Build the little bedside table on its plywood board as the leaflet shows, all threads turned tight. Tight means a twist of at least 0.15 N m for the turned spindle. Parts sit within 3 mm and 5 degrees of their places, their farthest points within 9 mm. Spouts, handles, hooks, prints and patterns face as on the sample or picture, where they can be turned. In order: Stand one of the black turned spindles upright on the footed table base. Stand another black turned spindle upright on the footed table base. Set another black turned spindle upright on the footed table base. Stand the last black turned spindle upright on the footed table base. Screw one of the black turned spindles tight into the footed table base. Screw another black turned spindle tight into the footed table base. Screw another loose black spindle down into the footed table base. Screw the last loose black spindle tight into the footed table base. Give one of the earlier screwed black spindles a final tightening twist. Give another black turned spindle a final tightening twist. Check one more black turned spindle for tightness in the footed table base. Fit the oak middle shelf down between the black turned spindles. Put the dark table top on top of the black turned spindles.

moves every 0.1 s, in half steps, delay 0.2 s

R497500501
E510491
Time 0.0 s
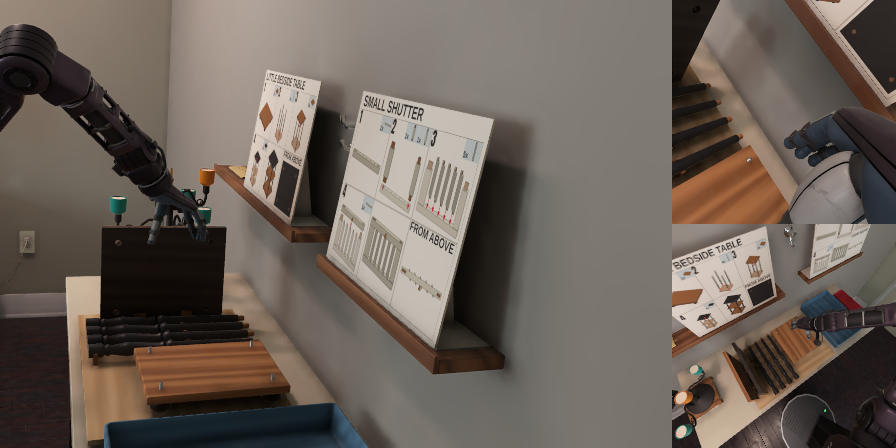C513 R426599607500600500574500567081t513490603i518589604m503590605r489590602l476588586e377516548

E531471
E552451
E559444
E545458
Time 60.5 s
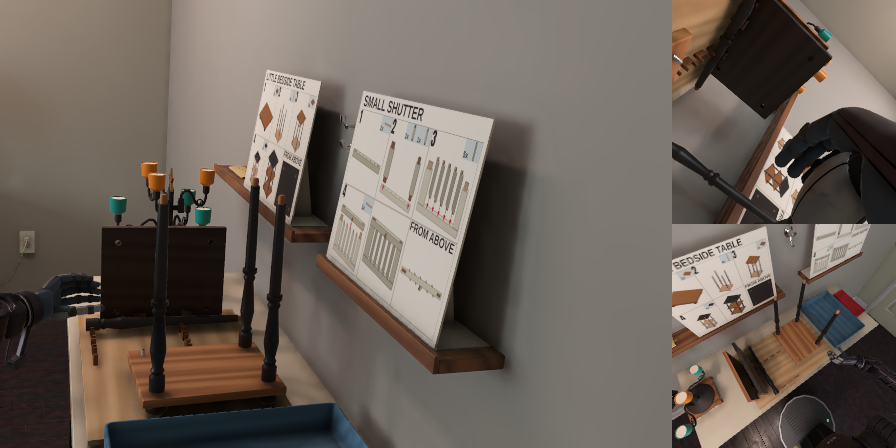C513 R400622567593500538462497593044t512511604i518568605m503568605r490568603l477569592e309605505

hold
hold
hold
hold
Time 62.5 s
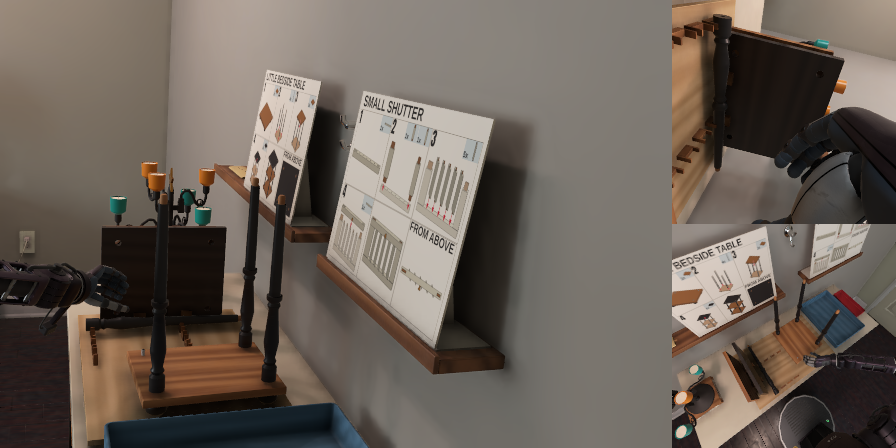C513 R403632599574548546456482588043t512512604i518567605m503568605r490567603l477569592e349589507

R503508534498496516500m500499500
R503510540497496518500
R504508547497494520500e551494533
R504510547497494520500
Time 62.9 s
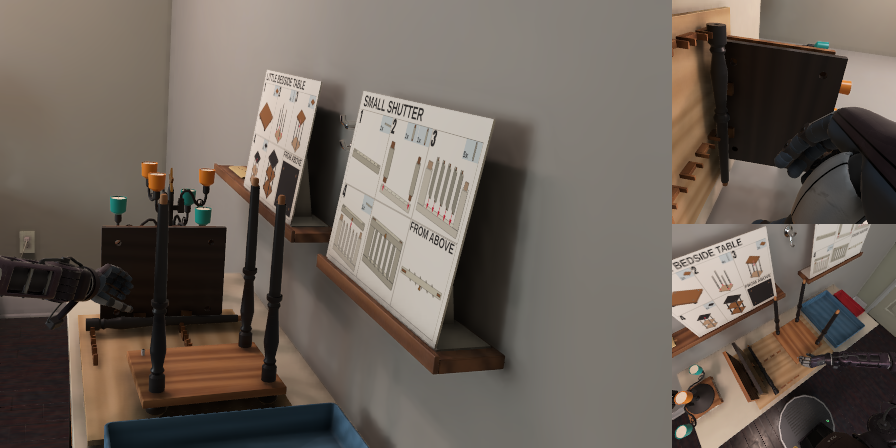C513 R403634605568556547456480588042t512512604i518567605m503567605r490567603l477569592e357588510

R504514555495494526500
R506518570493492531500
R506520583492492537500l500499500
R507522589493490540500
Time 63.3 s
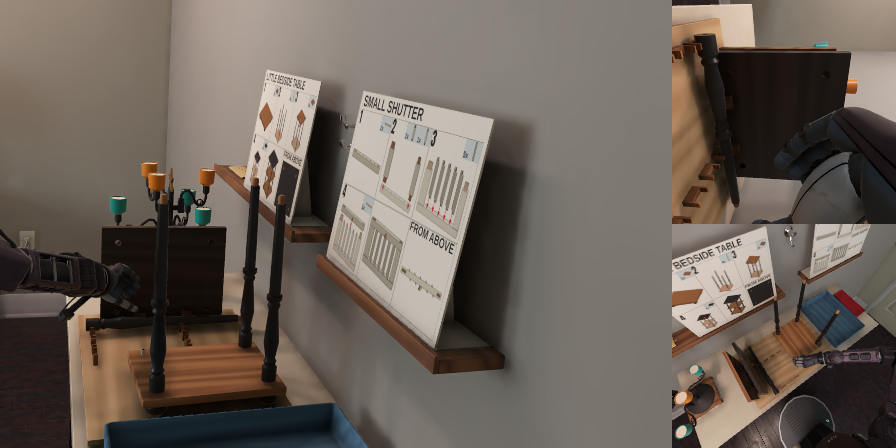C513 R404637614558566548456475586042t512512604i518567605m503567605r490567603l477569592e367586517

R507522587493492540500
R507522587493490540500
R507524587494490538500i500499500m500499500r500499500
R509524589494490538500
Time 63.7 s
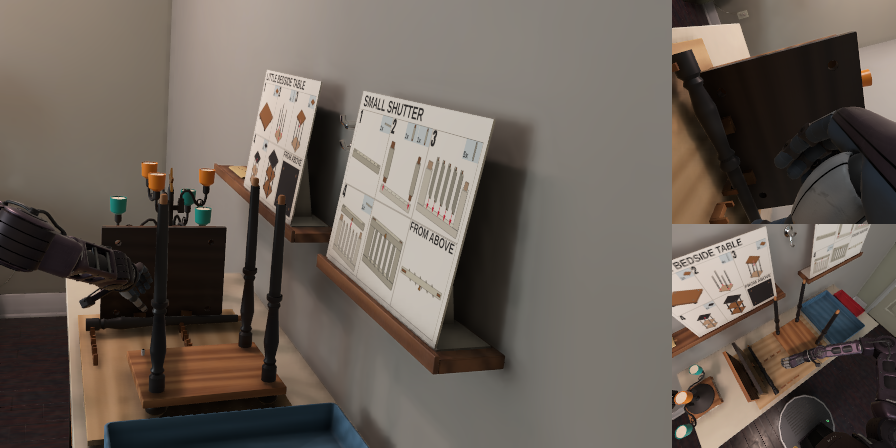C513 R405642630536580548458468585042t512512604i518567605m503567605r490567603l477569592e382585534

R507524589493492540500
R507524589493492540500
R507524587494492538500t500501500
R508524583494492536500
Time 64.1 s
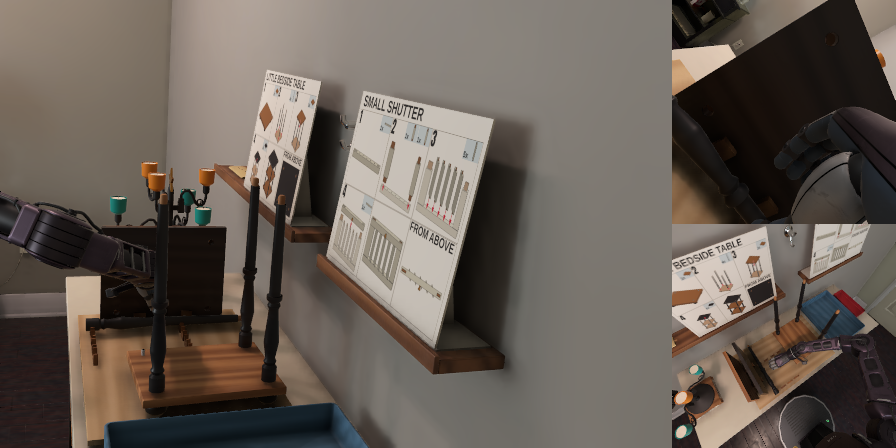C513 R406647647510589545462461584041t512512604i518566605m503566605r490567603l477569592e391589553

R506520570496494530500
R504514553496496522500
R502508532498498514500
R500502515
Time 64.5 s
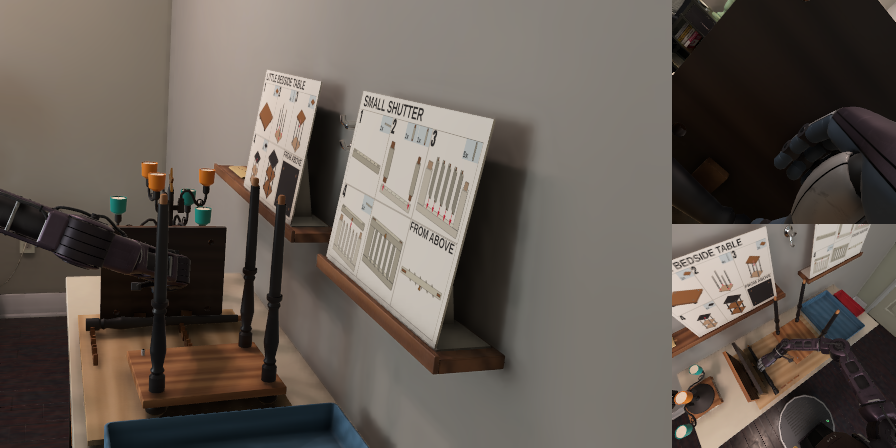C513 R407652663485590542467456583040t512513604i518566605m503566605r490567603l477569592e393596575

hold
hold
hold
hold
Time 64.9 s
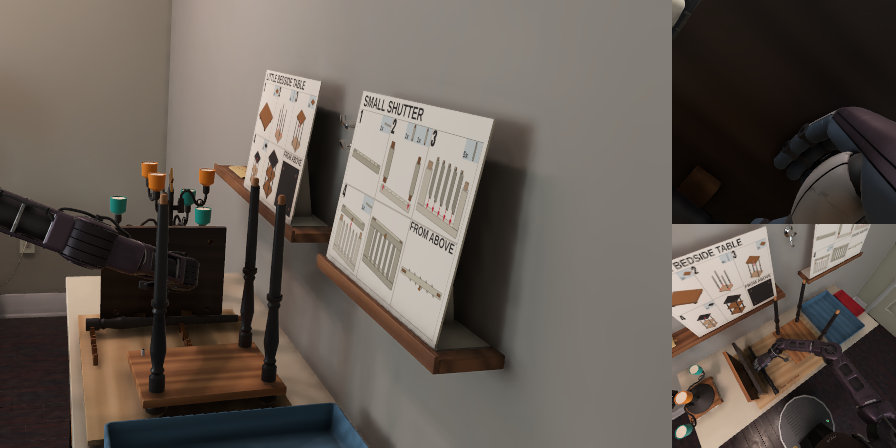C513 R407653667478589541469454583040t512513604i518566605m503566605r490567603l477569592e392598582

R498500499
hold
R496500499
hold
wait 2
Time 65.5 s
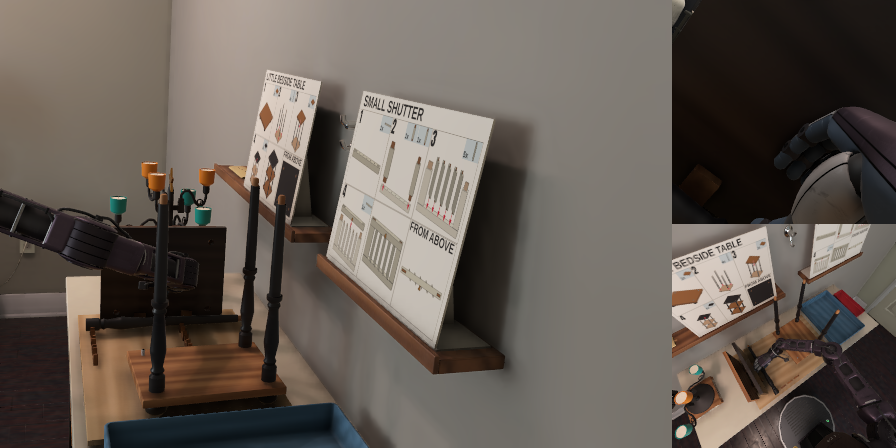C513 R407653667479589541469454583040t512513604i518566605m503566605r490567603l477569592e392598581

R496522501
R494544498499500498500
R494556500
R496550501
R498546501
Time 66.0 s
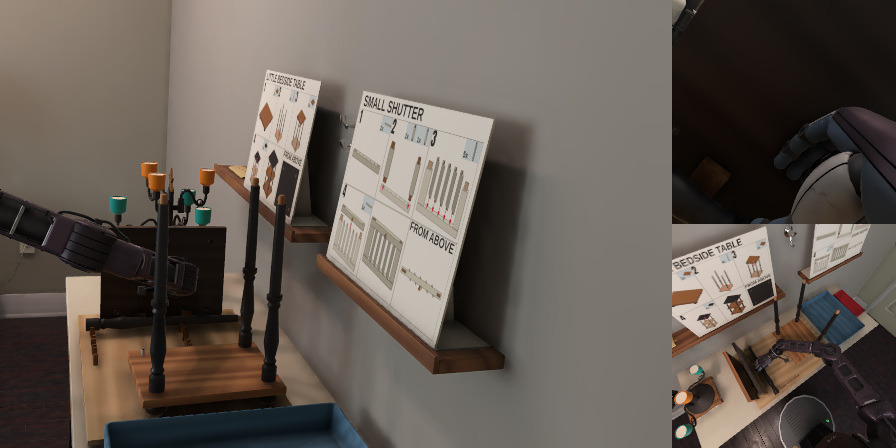C513 R407657667479589541469455584040t512513604i518566605m503566605r490567603l477569592e391601582

R498538501
R498524501
hold
hold
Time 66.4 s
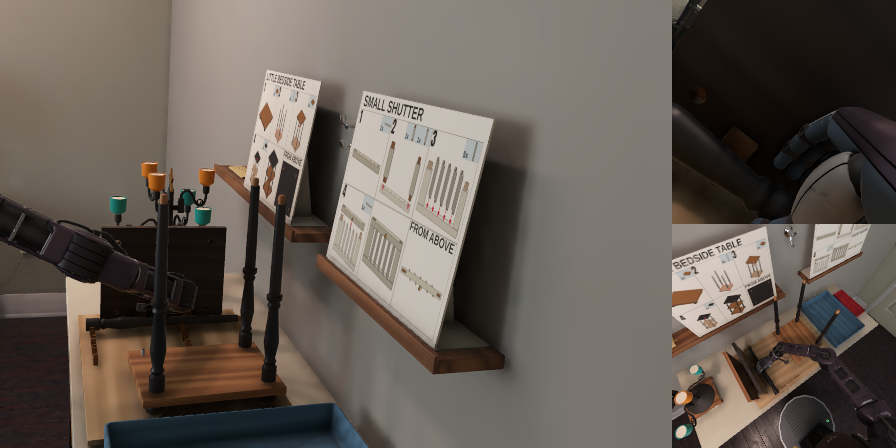C513 R406667667479589540469455584040t512513604i518566605m503566605r490567603l477569592e388607586

Rt500505500i500495500m500496500r500494500l500496500
hold
Ri500495500m500496500r500494499l500496500
Rt500504500i500495500m500496500r500494499l499496500
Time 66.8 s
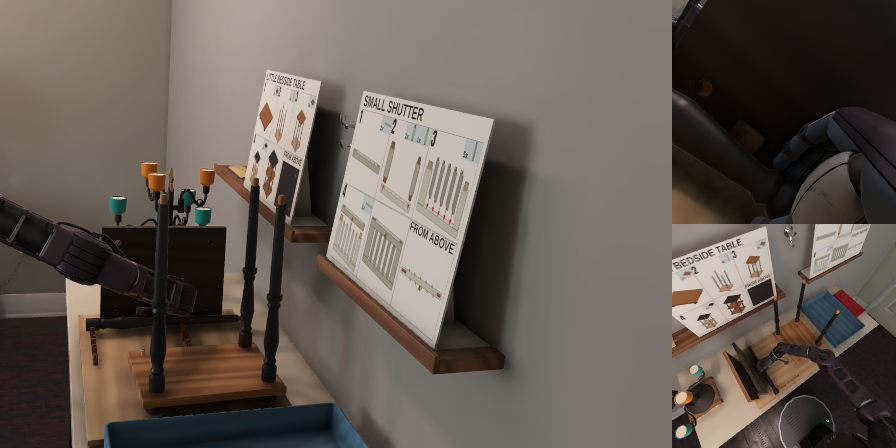C513 R406668667480589540469455584036t512515604i518564605m503564605r490564603l477566592e387608587

Ri500495500m500496500r500494500l499496500
Rt500503500i500495500m500496500l500496500
Rt500503500i500495500m500496500r500495500l500495500
Rt500499500i500495500m500501500r500495500l500495500
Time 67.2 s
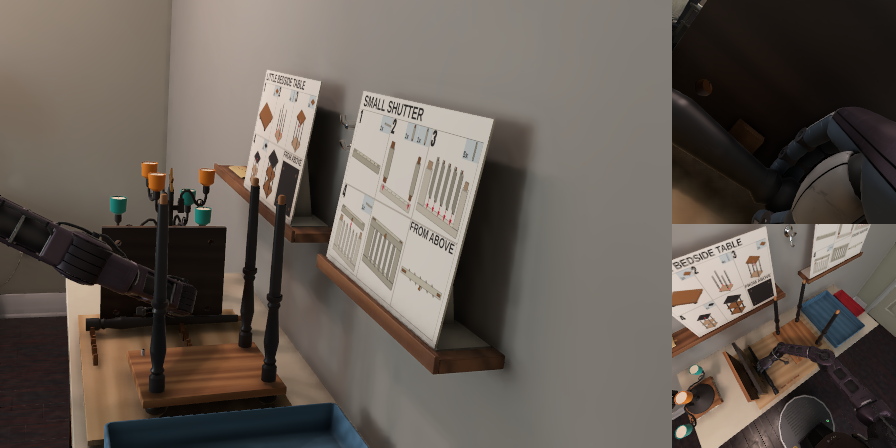C513 R406668667480589540469455584027t513519604i518557605m503560605r490556602l477562592e387608587

Ri500495500r500494500l500495500
Rt501510498i500496499m500497499r500498499l500495500
Rt502521494i500492497m500494498r500497499
Rt502529490i499488495m500492498r500497499
